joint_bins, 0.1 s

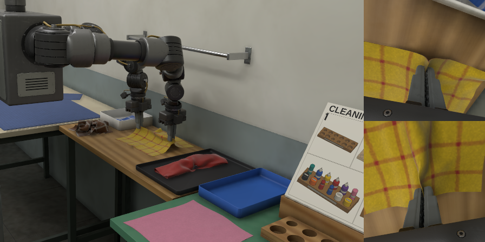R joints 89 11 -116 69 -60 8 -124, 613 -132 49, 4 8 -100, 100 7 5, 3. L joints 88 6 -116 69 -60 7 69, 599 86 46, 5 -6 -100, 100 7 4, 2. Torso joints 744. Base. Camera -414 -1451 598, 61 74 -27, 78 -62 5

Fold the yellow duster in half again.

132 132 131 140 127 120 135 10 133 132 131 139 126 122 133 5 128 128 128 128
